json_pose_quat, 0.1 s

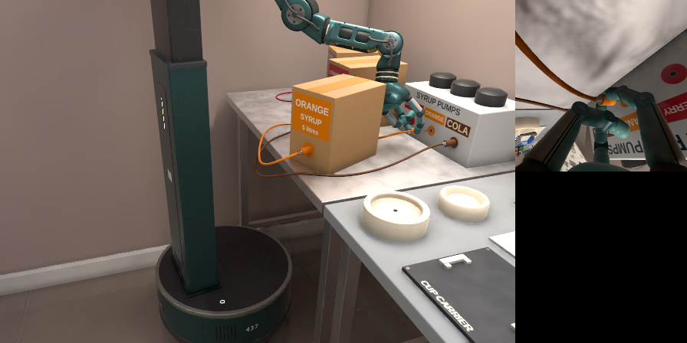R 422 -410 876, 45 -36 -82, 89 5 46, 25, tips 0 29 106, 14 8 151, -14 8 150. Base. Camera -418 -1195 1290, 38 81 -45, 91 -42 0
{"arm": {"position": [0.422, -0.410, 0.876], "rotation": [0.299, 0.688, 0.660, 0.038], "gripper": 0.025, "thumb": [0.000, 0.029, 0.106], "index": [0.014, 0.008, 0.151], "middle": [-0.014, 0.008, 0.150]}, "base": [0.000, 0.000, 0.000]}

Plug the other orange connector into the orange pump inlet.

{"arm": {"position": [0.431, -0.411, 0.872], "rotation": [0.314, 0.683, 0.657, 0.049], "gripper": 0.010, "thumb": [0.000, 0.030, 0.106], "index": [-0.005, -0.003, 0.138], "middle": [0.006, -0.003, 0.138]}}
